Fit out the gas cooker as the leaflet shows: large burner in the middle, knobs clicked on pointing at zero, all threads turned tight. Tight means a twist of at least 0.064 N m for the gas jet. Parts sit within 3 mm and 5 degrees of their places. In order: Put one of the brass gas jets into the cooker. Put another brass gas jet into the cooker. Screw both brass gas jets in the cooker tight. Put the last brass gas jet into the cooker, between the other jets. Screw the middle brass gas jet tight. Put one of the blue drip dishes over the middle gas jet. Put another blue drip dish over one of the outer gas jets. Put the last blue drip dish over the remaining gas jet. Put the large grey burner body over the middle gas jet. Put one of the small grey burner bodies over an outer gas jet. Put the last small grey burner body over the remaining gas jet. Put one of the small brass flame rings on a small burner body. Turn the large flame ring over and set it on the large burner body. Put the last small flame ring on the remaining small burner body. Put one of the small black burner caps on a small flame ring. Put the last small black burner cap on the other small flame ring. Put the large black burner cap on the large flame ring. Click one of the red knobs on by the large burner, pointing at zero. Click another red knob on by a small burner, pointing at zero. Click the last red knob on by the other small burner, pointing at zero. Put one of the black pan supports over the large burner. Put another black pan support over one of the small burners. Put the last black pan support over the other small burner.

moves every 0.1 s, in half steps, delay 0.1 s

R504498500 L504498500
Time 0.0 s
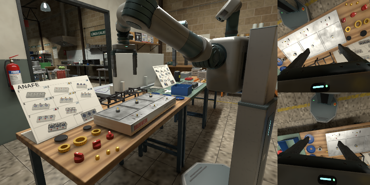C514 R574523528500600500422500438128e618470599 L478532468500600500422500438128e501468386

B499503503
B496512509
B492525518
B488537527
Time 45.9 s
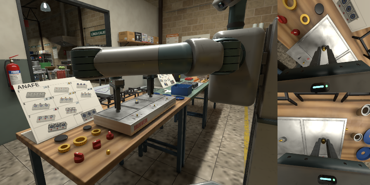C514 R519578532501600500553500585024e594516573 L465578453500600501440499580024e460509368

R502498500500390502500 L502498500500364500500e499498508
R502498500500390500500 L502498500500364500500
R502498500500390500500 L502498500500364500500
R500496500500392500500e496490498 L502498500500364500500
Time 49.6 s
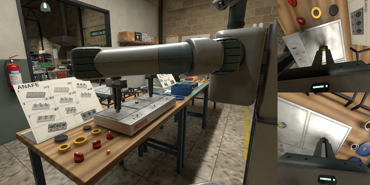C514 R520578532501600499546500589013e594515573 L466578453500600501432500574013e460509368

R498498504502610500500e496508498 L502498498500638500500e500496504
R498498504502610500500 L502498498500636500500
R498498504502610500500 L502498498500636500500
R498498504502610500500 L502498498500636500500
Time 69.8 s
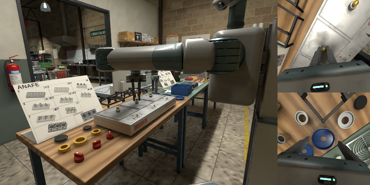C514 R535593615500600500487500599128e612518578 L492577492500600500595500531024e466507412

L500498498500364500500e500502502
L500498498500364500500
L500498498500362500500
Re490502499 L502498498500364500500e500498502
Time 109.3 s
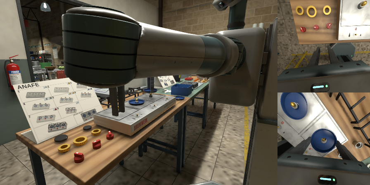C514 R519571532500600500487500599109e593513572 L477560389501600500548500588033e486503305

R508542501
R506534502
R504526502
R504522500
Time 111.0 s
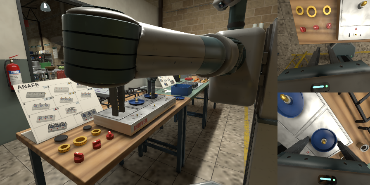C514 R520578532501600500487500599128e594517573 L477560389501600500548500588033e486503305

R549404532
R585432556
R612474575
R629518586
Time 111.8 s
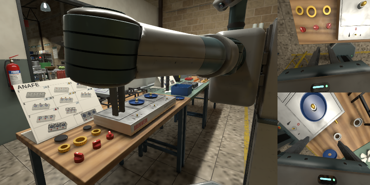C514 R556574555500600500487500599128e636513581 L477560389501600500548500588033e486503305

R633556590
R629558586
R619560579
R587562555
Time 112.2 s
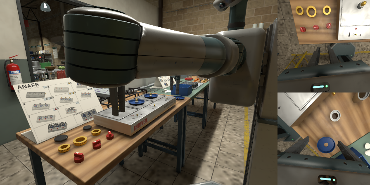C514 R579585570500600500487500599128e663515577 L477560389501600500548500588033e486503305

R551558532
R521542512
hold
R504504500
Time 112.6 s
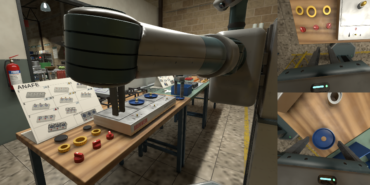C514 R585593574500600500487500599128e669515575 L477560389501600500547500588033e486503305

hold
hold
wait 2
R498498498
hold
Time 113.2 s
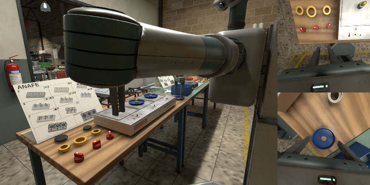C514 R585593574500600500487500599128e670515575 L477560389501600500548500588033e486503305

hold
hold
R502512498
R502526498
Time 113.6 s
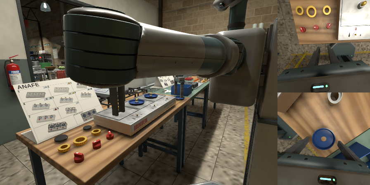C514 R585593574500600500487500599128e669516575 L477560389501600500548500588033e486503305

R502534498
R502532500
R502522498
R502510498500500500460
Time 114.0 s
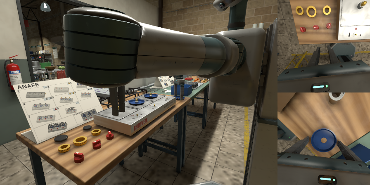C514 R585599574500600500487500599128e669517575 L477560389501600500548500588033e486503305

R502502498500500500460
R502498500500500500460
R502498500500500500490
R502494500500500500490
R502470500500500500490e500484502
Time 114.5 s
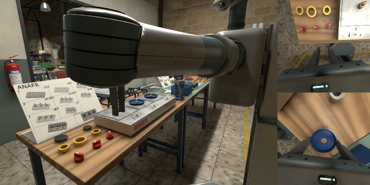C514 R585599574500600500487500599110e669517575 L477560389501600500548500588033e486503305

R498440496
R489408487
R476390470
R452394446
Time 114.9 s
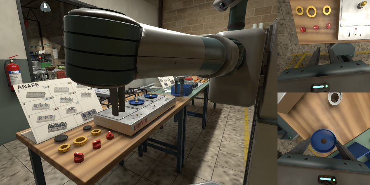C514 R584589572500600500487500599110e669514575 L477560389500600500548500588033e486503305

R430410421
R408436401
R399456390
R392470382
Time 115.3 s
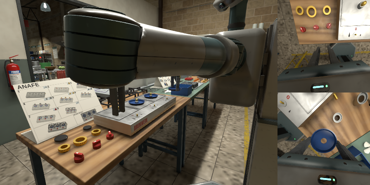C514 R571574559500600500487500599110e656512579 L477560389500600500548500588033e486503305

R390476378e332500501
R390478376e331496491
R390480378e328496477
R390480380e333494467
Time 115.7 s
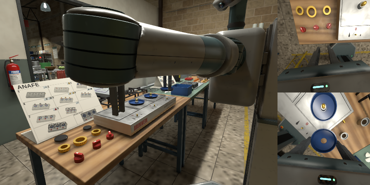C514 R548570536501600500487500599110e620512580 L477560389501600500548500588033e486503305

R390480380e332494453
R390480378e335490441
R390480378e344492432
R390480378e351488421 Le498500502
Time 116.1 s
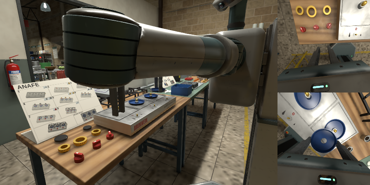C514 R528567516501600500487500599110e590511571 L477560389501600500548500588033e486503305

R390480380
R392482380
R390478382
R390480382
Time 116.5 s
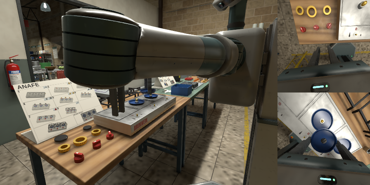C514 R507563495501600500487500599110e565508555 L477560389500600500548500588033e486503305

R390480382
R390480380
R390480380
R390480382
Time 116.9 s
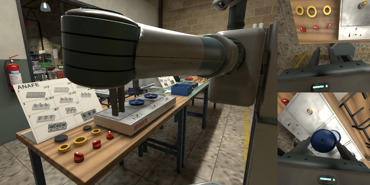C514 R487560474502600500487500599110e546505534 L477560388501600500548500588033e486503305

R393486386
R404510399
R421540418
R450562448
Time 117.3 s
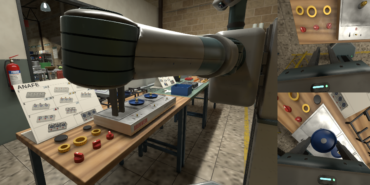C514 R469562456502600500487500599110e534503510 L477560388501600500548500588033e486503305

R474564476
R492544497
R500522504
hold
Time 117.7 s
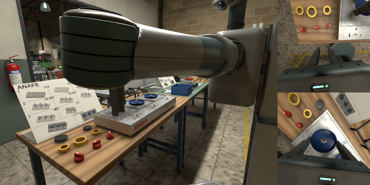C514 R465571453500600500487500599110e532508505 L477560389501600500548500588033e486503305

hold
hold
hold
hold
R504496502
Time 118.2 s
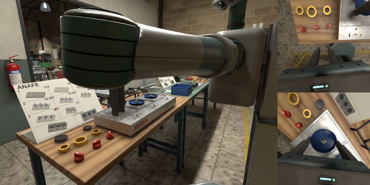C514 R465571453500600500487500599110e532508506 L477560388501600500548500588033e486503305

R506496504
hold
hold
hold
hold
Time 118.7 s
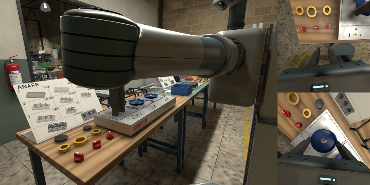C514 R466571453500600500487500599110e532508506 L477560389501600500548500588033e486503305

R504516502
R506534502
R506540502
R504532502
R504524502
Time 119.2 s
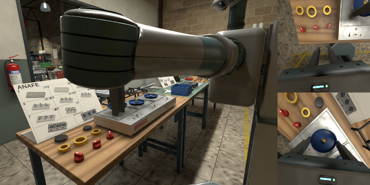C514 R466575453500600500487500599110e533511507 L477560389501600500548500588033e486503305

R502522502
R504522500
R502520500
R504514500
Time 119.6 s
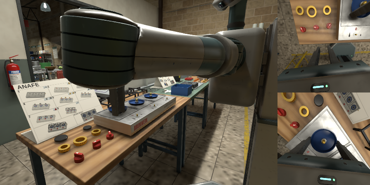C514 R466580454500600500487500599110e533514507 L477560389501600500548500588033e486503305

hold
hold
hold
hold
R502500502500500500518
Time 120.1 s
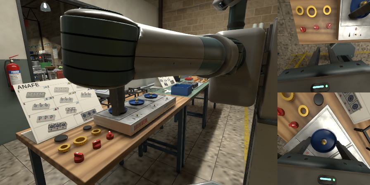C514 R466582453500600500487500599110e533515507 L477560388501600500548500588033e486503305

hold
hold
hold
R504484500
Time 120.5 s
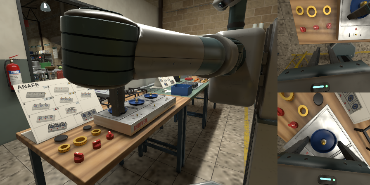C514 R466582454500600500487500599128e533515507 L477560389501600500548500588033e486503305

R504460500
R502430500
R502406500
R502402500
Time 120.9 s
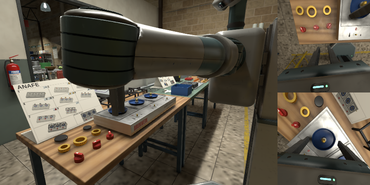C514 R466575454500600500487500599128e533512507 L477560389501600500548500588033e486503305

R504412500
R504438502
R504466502
hold
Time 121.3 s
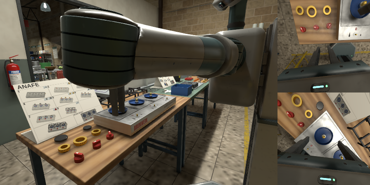C514 R466561454500600500487500599128e533503506 L477560388501600500548500588033e486503305

hold
hold
B502497504
B507487516
B515473531
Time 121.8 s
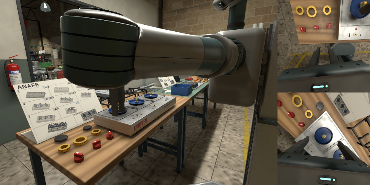C514 R466560453500600500486500599128e531502507 L477560388501600500547500588033e488503305

R504498506 B522460545
B526453553
B527452556
B525456552
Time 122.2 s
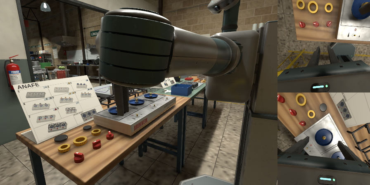C514 R463560453500600500473500596128e520502515 L483560390500600500534500594033e506503309

B521464543
B514476529
B506490513
hold
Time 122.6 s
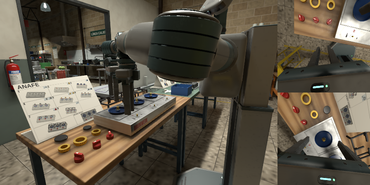C514 R461560451500600500462500593128e512502518 L488560391501600500524500597033e518503311

hold
hold
hold
hold
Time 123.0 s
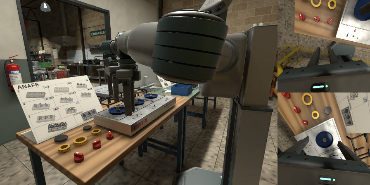C514 R461560450500600501462500592128e512502518 L488560389500600500523499597033e518503312

hold
hold
hold
R508498529 L480508500500496500503
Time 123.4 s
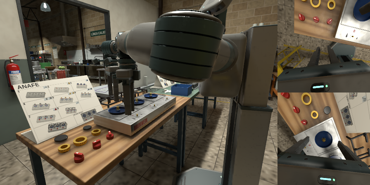C514 R461560450500600500462500593128e512502518 L488560390501600500524500597033e518503312

R517498561500498500495 L452518500500490502509
R526500604500496500500 L414534499500482502500
R532502632498494500496 L387544497500476502507
R538502651500494500500 L371554492498472500500
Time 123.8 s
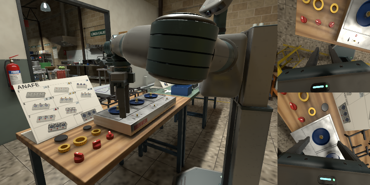C514 R464560462500600500461499592119e514503534 L478564390500600501517499599049e514504315

R541504659500494500496 L363556491498470502506
R543504663500494498500 L359558491498468502500e440512551
R543504665500492498497 L357558491500468504506e436508557
R543502665500492498500 L357558491500470504500
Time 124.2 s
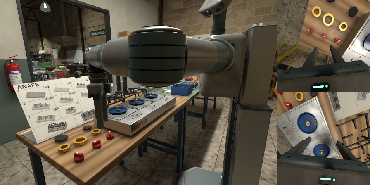C514 R471562489499600500457500590112e523505561 L454575389502600500498500600061e504506323

R543502665500492498496 L357558491498470504506
R543502665502494498500 L361556491498470504500
R543504665502494498496 L371552492498472504500
R543504663502494498500 L401548494500478504500
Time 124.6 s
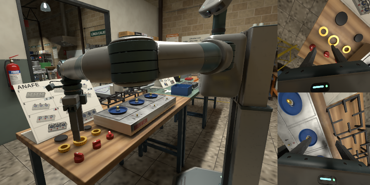C514 R479562517499600500453500588104e538506583 L429585388502600500480500598067e492510336

R543504663500494498496 L433540495500486504500
R543502663500494500500 L466524497498492504500
R543502663500494500497 L486510499498496504503
R543502663500492500500
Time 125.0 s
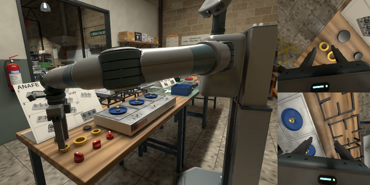C514 R486563542500600500450500587100e551507596 L417592388501600500472500596067e489513342

R541504663502492500496 L500498500500500502500
R541504663502494500500
R541504663502494500496
R543504663500494500500
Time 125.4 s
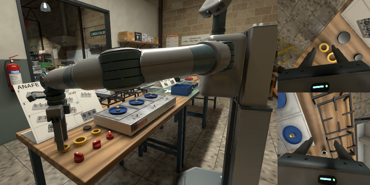C514 R494564574500600500446500584089e574509610 L417592388500600500472500596070e488513342

R543504663500494500496
R541504663502494500500e566496527
R541506661502494500497e558492522
R538516655502494500500 L502498500
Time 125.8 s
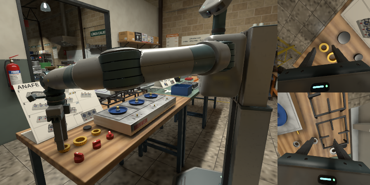C514 R502565603500600499443501582082e588508616 L417592388500600500472500596070e488513342

R537532644502494500500
R529562610
R520586575502496500500
R511594537
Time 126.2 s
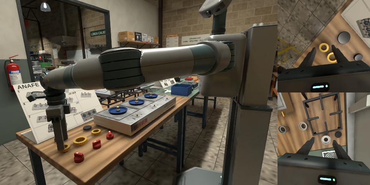C514 R509572626500600499440501580082e594511617 L417592388500600500472500596070e488513342

R505580516
R502550504
hold
hold
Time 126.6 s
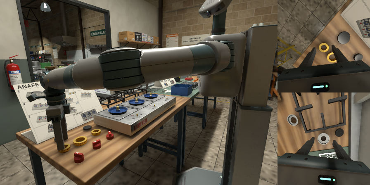C514 R510585629500600499439501579082e594516617 L417592388500600500472500596070e488513342

hold
hold
hold
R502498496
L502498498
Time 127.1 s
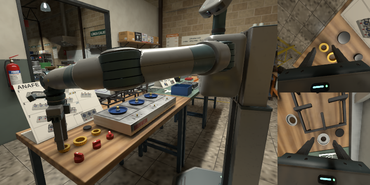C514 R510586629500600500439500579082e594516617 L417592388500600500472500596070e488513342

R502498496
hold
hold
R500514498
R502530498
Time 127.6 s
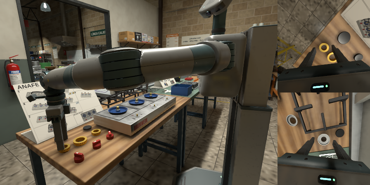C514 R509586629500600500439500580082e594516617 L417592388500600500472500596070e488513342

R502540500
R502538500
R502526500
R502512498500500502460
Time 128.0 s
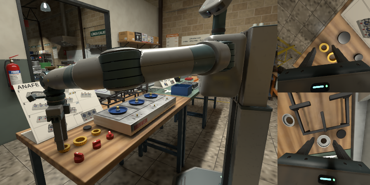C514 R509592629500600500439500579082e594519617 L417592388500600500472500596070e488513342

R502500500500500502460
R502498500500500500460
R502498500500500500490
R502494498500500500490
